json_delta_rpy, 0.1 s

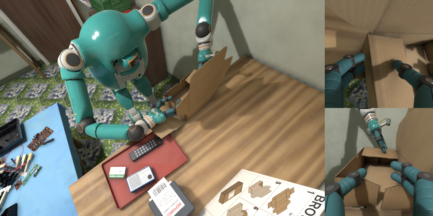R 490 39 911, -10 99 -5, 98 11 15, 44, tips 0 -31 145, 12 29 147, -12 30 146. L 495 262 898, 51 -32 -80, -9 -94 32, 52, tips 0 36 146, 12 -33 147, -12 -33 146. Base. Camera 883 -214 1523, -53 25 -81, 60 78 -16

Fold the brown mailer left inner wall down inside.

{"left": {"position": {"x": 0.4, "y": 0.2, "z": -0.3}, "rotation": {"roll": 0.2, "pitch": -0.2, "yaw": 0.2}, "grip": 0.40}}
